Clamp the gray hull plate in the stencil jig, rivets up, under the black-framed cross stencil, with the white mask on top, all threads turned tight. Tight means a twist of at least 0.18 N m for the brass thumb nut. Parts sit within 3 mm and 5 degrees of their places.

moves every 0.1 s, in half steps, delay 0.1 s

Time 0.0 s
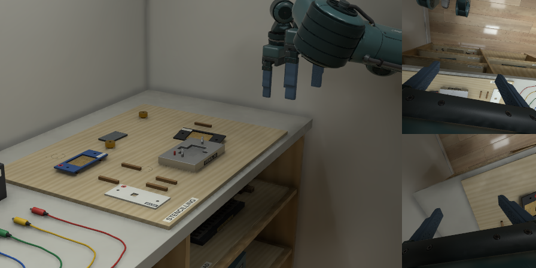C520 R554610647500600500444500417110e624584647 L555583547501600500443501418110e549539473

hold
B501500503
B503502510
B507503519
B511505530
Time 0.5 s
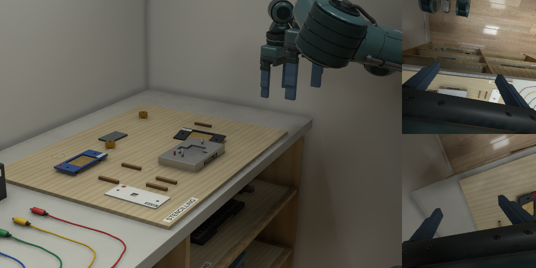C520 R551610644500600500446500416110e620584646 L554583545501600500446501416110e549539470

B515507540
B518509549
B520510556
B522511564
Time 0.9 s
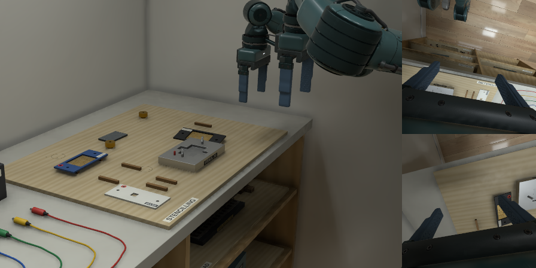C520 R531610629500600500458500409110e599584641 L547583532501600500457501410110e553539457

B524512570
B526513576
B528514579
B529515582
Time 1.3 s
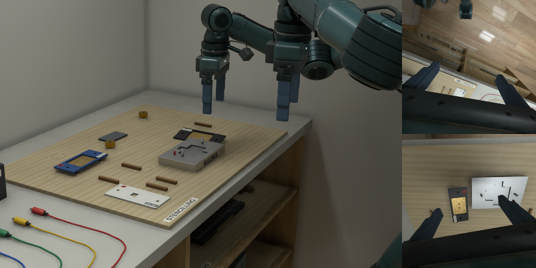C520 R504610601500600500479500402110e569584627 L541583509501600500478501402110e563539438

B529515584
B529515584
B529515582
B528515580
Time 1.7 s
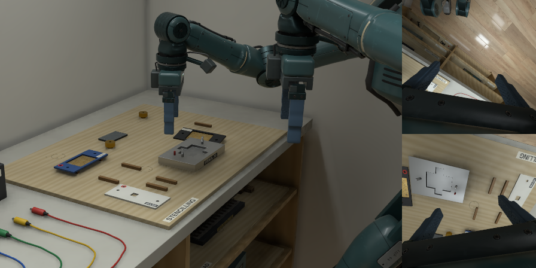C520 R482610563500600500503500400110e538584604 L540583483501600501502501400110e579539419

B527514576
B525512572
B523511565
B520510558
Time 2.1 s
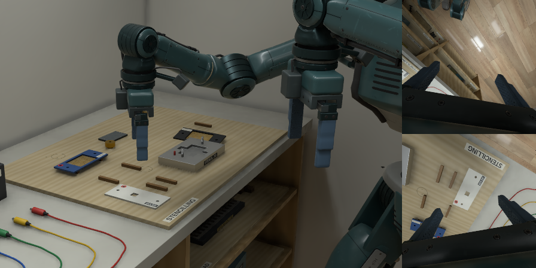C520 R470610527500600500524500403110e517584578 L544583460501600501523501403110e596539406

B518509550
B515507542
B512505533
B508504523
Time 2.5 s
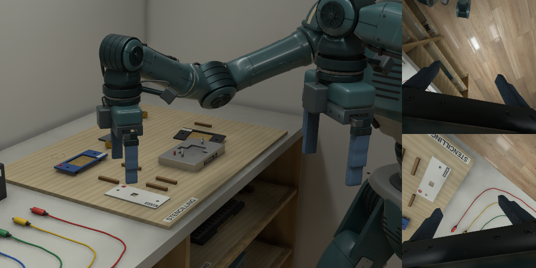C520 R467610503500600500536500407110e507584561 L549583447500600501536501407110e607539400

B504502513
hold
hold
hold
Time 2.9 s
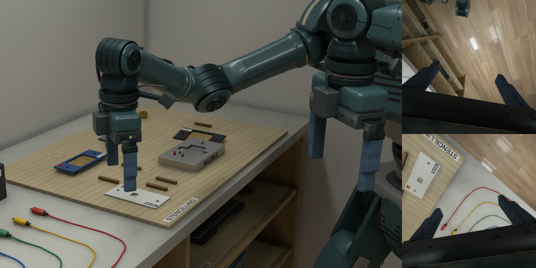C520 R468610500500600500538500408110e506584558 L551583445500600501538501407110e610539399

hold
hold
R494502530500496500460e492504532
R488506564500490500460e486508564
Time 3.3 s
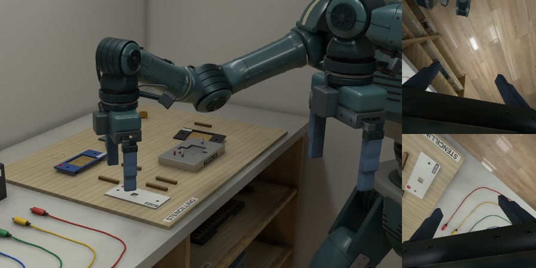C520 R467610501500600500539500408105e505585560 L551583445500600501538501407110e609539399

R480510596500486500460e480502598
R479510610500484500460e481486622
R479512622500482500500e483468636
R479510622500482500500e493456634
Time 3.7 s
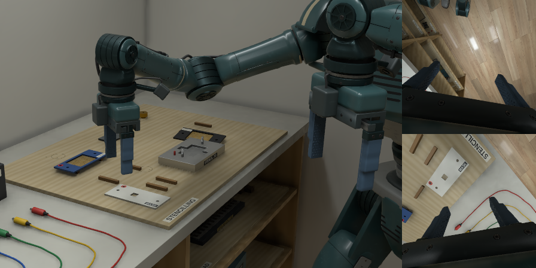C520 R463613523499600500550500413069e501582584 L550583445500600501538501407110e609539399

R479510624500482498500e505460620
R479512624500482498500e519478606
R477512624500482500500
R477512622502484500500
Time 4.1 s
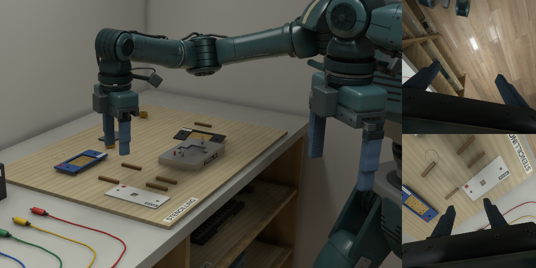C520 R458615549500600499561500420056e504577607 L550583445500600501538501407110e609539399

R477510622502484500500
R479512622500482500500
R479512624500482500500
R477512622500482500500
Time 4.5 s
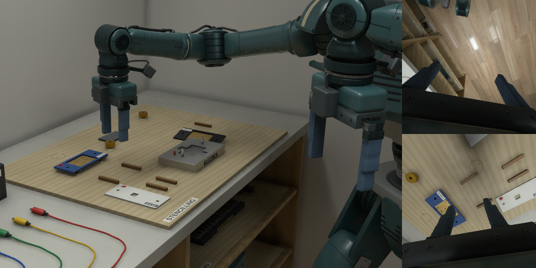C520 R454618575500600499570500429056e512575622 L550583445500600501538501407110e609539399

R479512622502482500500
R479512622502482500500
R479512624502482500500
R477512622500482500500
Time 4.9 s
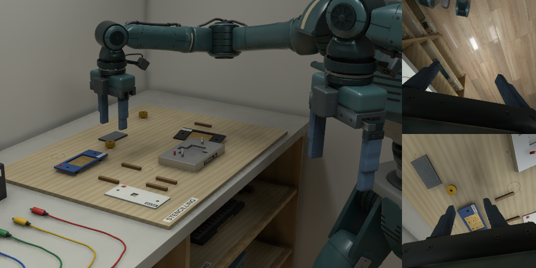C520 R449620601500600500579500438056e518572631 L551583445500600501538501407110e609539399

R479514616500482500500
R483520604500484500500
R488530570502490500500
R494536534
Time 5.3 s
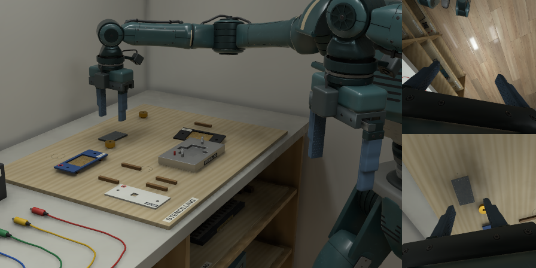C520 R445625622500600499585499447056e520571633 L551583445500600501538501407110e609539399

R498526508502498502500
hold
R500500500
hold
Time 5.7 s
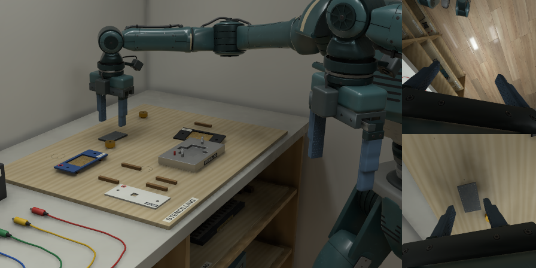C520 R445628623500600500585501448056e520572634 L551583445500600501538501407110e609539399

R500504500
R500516498
R500532498498498498500
R500540498
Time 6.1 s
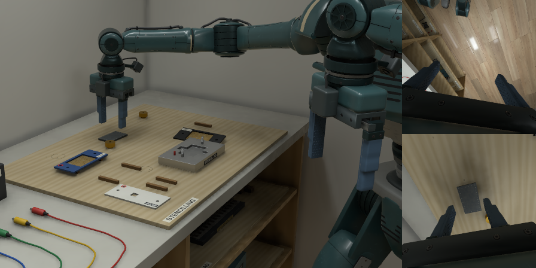C520 R445631623500600500586500448056e520573633 L551583445500600501538501407110e609539399

R502538498
R502528498
R500518498
R500510500
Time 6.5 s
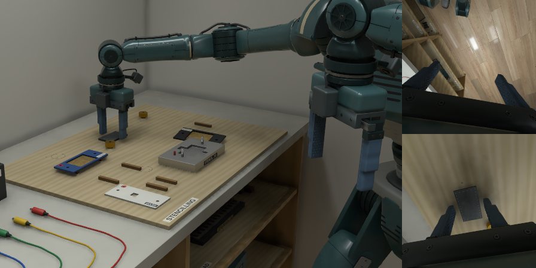C520 R445637623500600499586499448056e520576632 L551583445500600501538501407110e609539399

hold
hold
R500500500500500500479
hold
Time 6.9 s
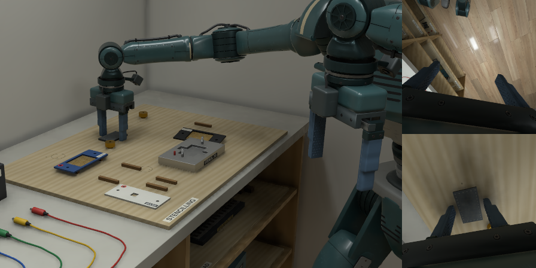C520 R445638623500600499586499448052e520576632 L550583445500600501538501407110e609539399

hold
hold
hold
hold
R500468498500500500491
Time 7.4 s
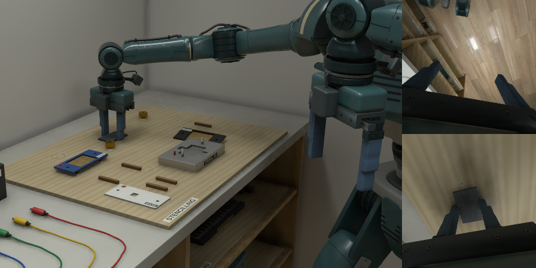C520 R445638623500600499586499448041e520576632 L550583445500600501538501407110e609539399

R506438496
R534428480
R568442460500498500500
R594468446
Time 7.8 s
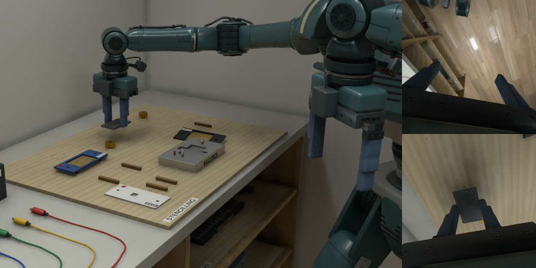C520 R452626618500600500586500449041e525571639 L550583445500600501538501407110e609539399

R606488437500496500500
R610498433
R612500433498496498500
R612500433
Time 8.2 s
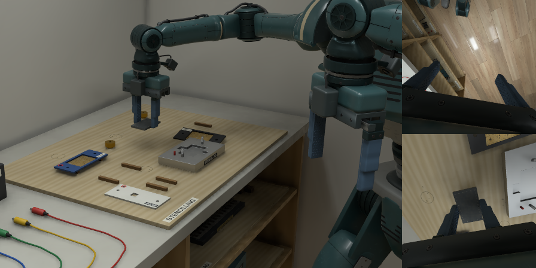C520 R475624605499600500587501451041e536562648 L550583445501600501538501407110e609539399

R610502435498498498500
R602512439500498498500
R588524450
R554536468498498500500
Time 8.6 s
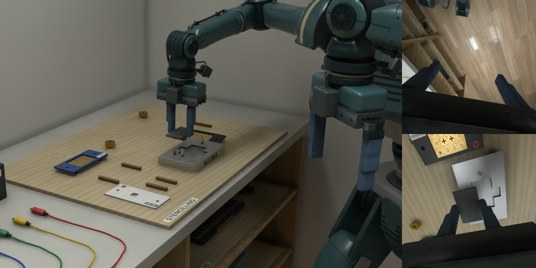C520 R496626593500600501588500452041e541557651 L551583445500600501538501407110e609539399

R520540488
R504528498
R500512500
hold
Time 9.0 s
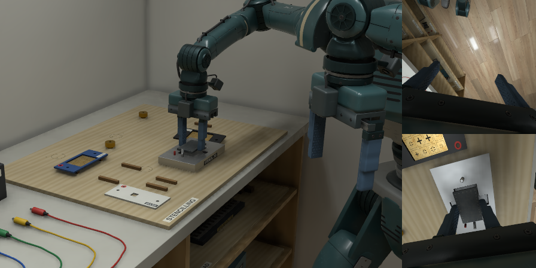C520 R498632592500600500588500453041e541557651 L550583445500600501538501407110e609539399

hold
R500500504508498504500
R502500506514498506500
R502502504514498506500
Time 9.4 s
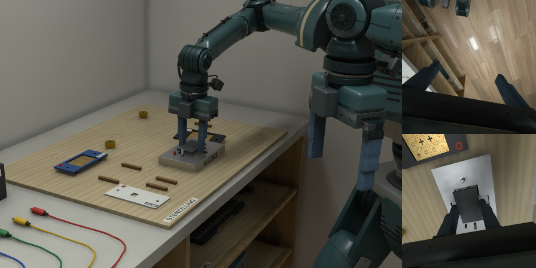C520 R498632592497600505589504454041e541558650 L550583445500600501538501407110e609539399

R500504502510500506500
R500506500
R502504498
R502502496
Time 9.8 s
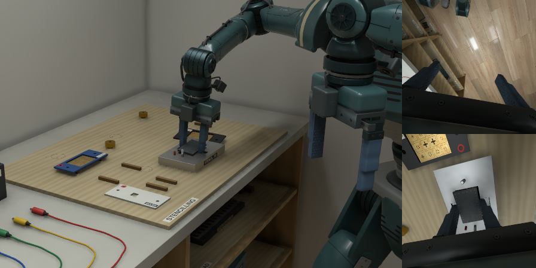C520 R499632592495599509588509454041e540560650 L550583445500600501538501407110e609539399

R502502494498500498500
R502504494494500496500
R500504498488500492500
R500506498486500492500
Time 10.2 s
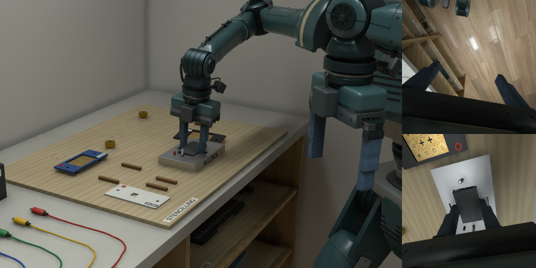C520 R499633592498600505589504454041e540559650 L550583445500600501538501407110e609539399

R500508498490500494500
R500508500
R500506500
hold
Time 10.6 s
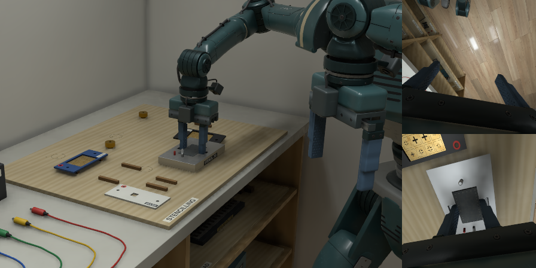C520 R499634592501600500589500453041e541559650 L550583445500600501538501407110e609539399

R500502500
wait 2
R500500500500500500510
R500500500500500500508
hold
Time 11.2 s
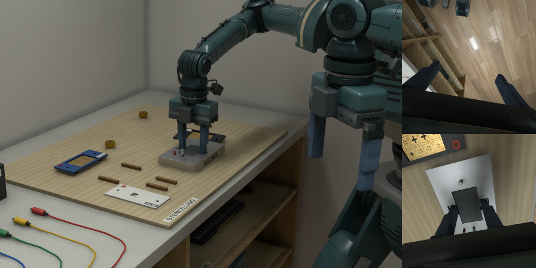C520 R499635592500600500589500453051e541558650 L550583445500600501538501407110e609539399

hold
R500486502
R500460502500498500500
R500446514502480500500
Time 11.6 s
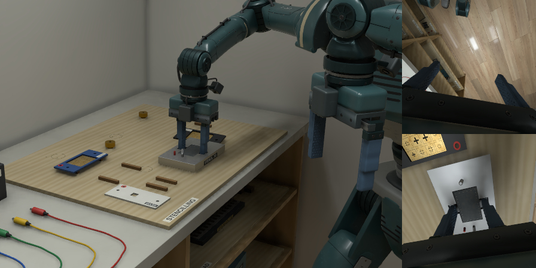C520 R499631592501600500589500454049e542557651 L550583445500600501538501407110e609539399

R498452536504448498500
R498470554506424494523
R498488562506416492500e526478510
R498498562506414492500e526478508
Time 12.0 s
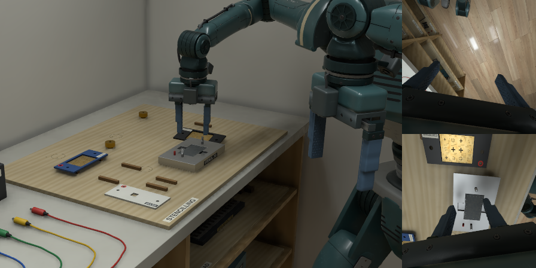C520 R499624602503600504600497499063e547550653 L550583445500600501538501407110e609539399

R496500562506412492500e522478506
R500502562506412490500
R498498562504412488500
R498502562504414488500
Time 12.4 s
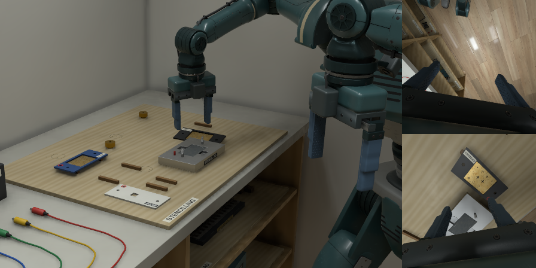C520 R498624615505599510581490558072e551546654 L550583445500600501538501407110e609539399

R498504558504420488500
R498514544502436490500
R498526526502462494500
R500528512502482498500
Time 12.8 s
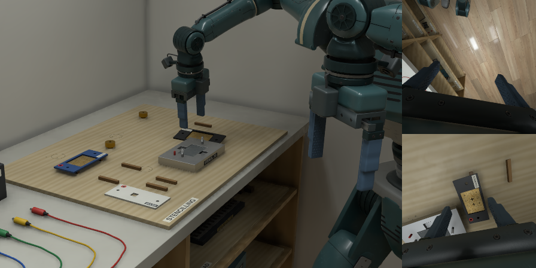C520 R498627624506599513547485587072e553543654 L551583445500600501538501407110e609539399

R500516504
hold
hold
R502520504500500498492
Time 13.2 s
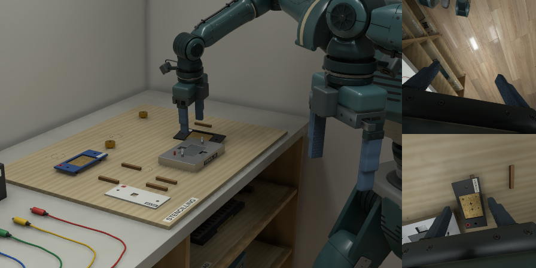C520 R498629624506599514545484588072e552544654 L550583445500600501538501407110e609539399

R502538508498500498500
R502540508
R502528504
R502516500
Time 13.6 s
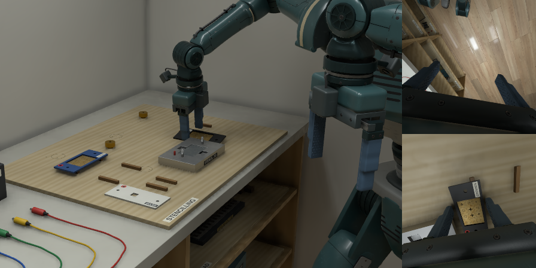C520 R498636626507599513544485588064e550546654 L550583445500600501538501407110e609539399

hold
hold
R500500502500500500487
hold
hold
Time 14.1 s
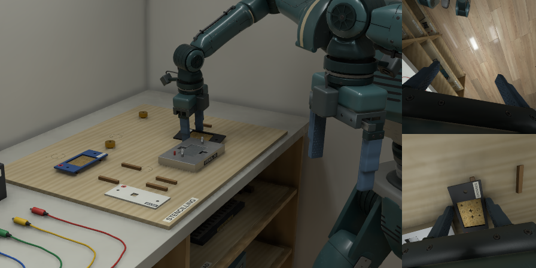C520 R499637626507599513544485588058e550546654 L550583445500600501538501407110e609539399

hold
hold
R500500500500500500492
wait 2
R498472500
R500444496500506500500
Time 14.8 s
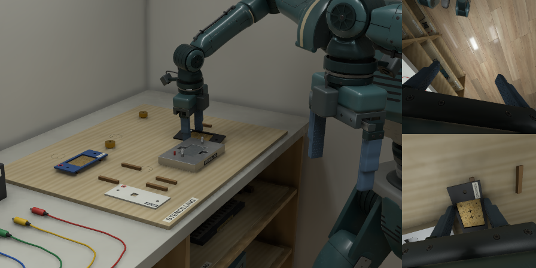C520 R498635626507599513544485588057e551545654 L550583445500600501538501407110e609539399

R502434478500532506500
R504446458500562512500
R506468446498580514500
R506486442496586514500
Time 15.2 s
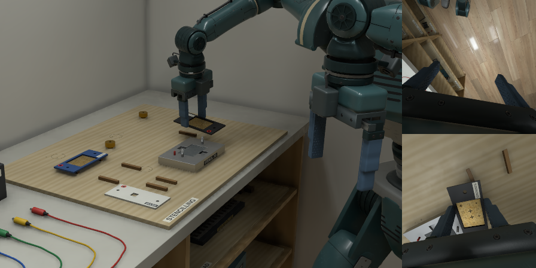C520 R499624619505599511574489566057e554542654 L550583445500600501538501407110e609539399

R506496440496590514500
R504498440496592514500
R504496442494590514500
R504496442492590512500
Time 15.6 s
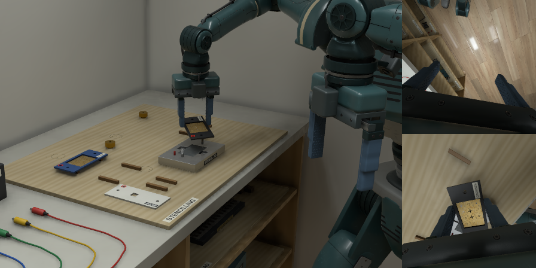C520 R500623606500600507600499507057e551545654 L550583445500600501538501407110e609539399

R506500446490584510500
R504506452492576508500
R502518468494550504500
R502526484496526502500
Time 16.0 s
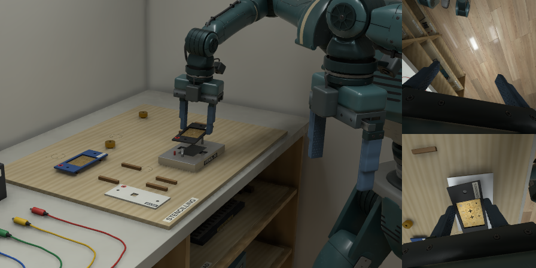C520 R501624597497600502590504457057e547550653 L550583445500600501538501407110e609539399

R502520496
R500508498
R500502498500500500500
R500500500
